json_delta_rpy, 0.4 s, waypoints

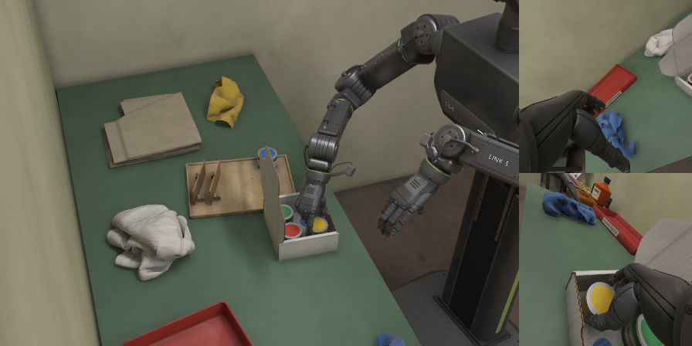R 454 -111 57, -9 15 -98, 86 51 0, 33, tips 13 9 105, 13 71 105, 6 38 53, -8 35 48, -18 35 43. L 431 167 321, 0 0 -100, -100 0 0, 81, tips 13 10 103, 18 -89 104, 3 -90 105, -11 -90 102, -24 -88 86. Base. Camera 1160 945 1371, -34 -66 -67, -89 46 0

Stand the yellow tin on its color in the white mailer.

{"right": {"position": {"x": 0.0, "y": 0.0, "z": -8.0}, "rotation": {"roll": -0.1, "pitch": -0.1, "yaw": 0.0}, "grip": 0.50, "thumb": {"thumb_x": -0.1, "thumb_y": -6.2, "thumb_z": 0.1}, "index": {"index_x": -0.3, "index_y": 5.2, "index_z": -0.1}, "middle": {"middle_x": 0.0, "middle_y": -0.5, "middle_z": 0.7}, "ring": {"ring_x": -0.1, "ring_y": 0.1, "ring_z": -0.3}, "little": {"little_x": 0.6, "little_y": -0.9, "little_z": -0.1}}, "left": {"position": {"x": 0.2, "y": -0.2, "z": -0.1}}, "base": {"forward": -0.2, "left": -0.3, "turn_left": 0.0}}
